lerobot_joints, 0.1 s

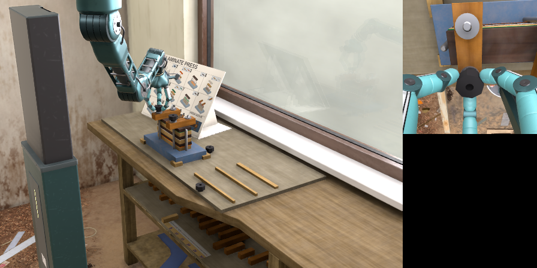R joints -45 33 76 10 -70 166, 454 395 199, 0 1 -100, -53 -85 0, 31, tips 0 -25 151, 20 12 152, -20 11 152. Torso joints 788. Base. Camera -487 -1534 926, 48 80 -37, 86 -51 0
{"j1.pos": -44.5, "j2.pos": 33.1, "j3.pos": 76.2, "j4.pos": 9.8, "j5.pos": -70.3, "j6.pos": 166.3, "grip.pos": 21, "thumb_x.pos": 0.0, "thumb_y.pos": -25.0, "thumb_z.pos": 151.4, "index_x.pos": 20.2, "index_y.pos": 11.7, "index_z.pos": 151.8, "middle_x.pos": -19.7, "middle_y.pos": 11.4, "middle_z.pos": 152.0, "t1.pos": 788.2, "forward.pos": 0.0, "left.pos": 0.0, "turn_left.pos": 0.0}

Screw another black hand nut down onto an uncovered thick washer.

{"j1.pos": -43.3, "j2.pos": 34.0, "j3.pos": 74.6, "j4.pos": 17.0, "j5.pos": -72.0, "j6.pos": 154.5, "grip.pos": 22, "thumb_x.pos": 0.0, "thumb_y.pos": -25.7, "thumb_z.pos": 151.3, "index_x.pos": 21.2, "index_y.pos": 12.7, "index_z.pos": 151.8, "middle_x.pos": -20.7, "middle_y.pos": 12.4, "middle_z.pos": 152.0, "t1.pos": 788.3, "forward.pos": 0.0, "left.pos": 0.0, "turn_left.pos": 0.0}
